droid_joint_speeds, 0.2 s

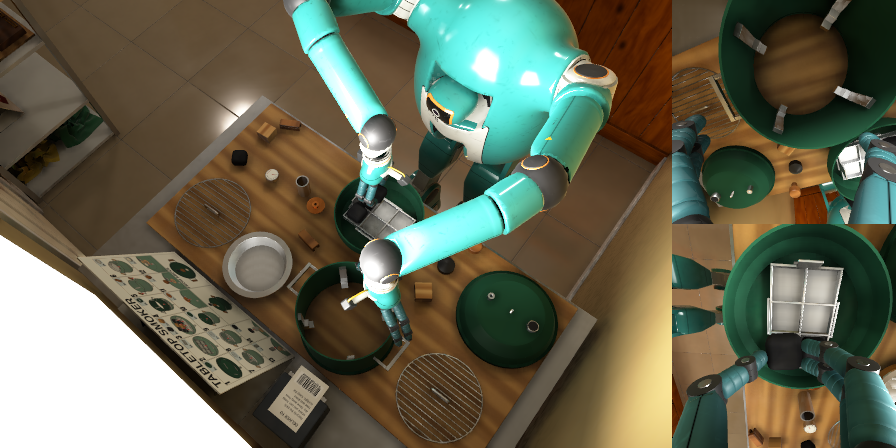R joints 128 40 -105 102 119 -65 67, 406 -11 1002, -1 -1 -100, 99 16 -1, 36, tips 0 -27 145, 12 26 146, -12 26 146. L joints 117 40 -108 49 -57 85 -83, 617 184 1044, -1 1 -100, -33 -94 -1, 126, tips 0 88 137, 12 -87 138, -12 -87 139. Torso joints 472. Base. Camera 863 375 2087, -27 -33 -90, -68 73 -6

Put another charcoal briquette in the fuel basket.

[0.01, -0.62, 0.08, -0.48, 0.12, 0.03, 0.45, 0.83, 0.000, 0.000, 0.000, 0.000, 0.000, 0.000, 0.000, 0.000, 0.000, -0.01, -0.01, 0.00, 0.00, 0.00, 0.00, 0.00, 0.00, 0.000, 0.000, 0.000, 0.000, 0.000, 0.000, 0.000, 0.000, 0.000, 0.002, 0.000, 0.000, 0.00]
